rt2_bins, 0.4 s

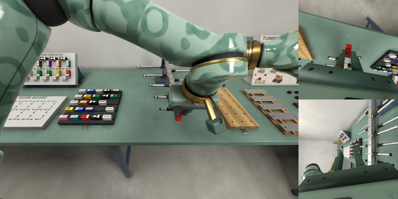R 596 -18 278, 22 93 -29, 35 -35 -87, 32. L 466 -7 157, 30 10 -95, -30 95 1, 19. Base. Head 17 43. Camera 210 23 432, 70 22 -68, 29 -96 0

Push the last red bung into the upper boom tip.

0 128 128 128 128 128 128 182 117 125 128 128 128 128 255 128 128 128 128 128
